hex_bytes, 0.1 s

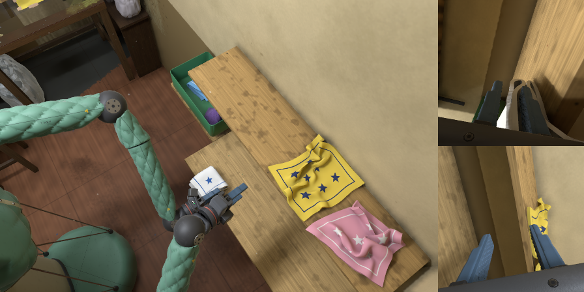R 50 956 299, 71 31 63, 23 -95 21, 50. L -30 1258 393, 83 -1 55, 3 100 -4, 24. Base. Camera 2079, -2 90 43, 100 2 0

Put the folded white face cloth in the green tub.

8008008008008008008BB8418047FE800800800C72800800800
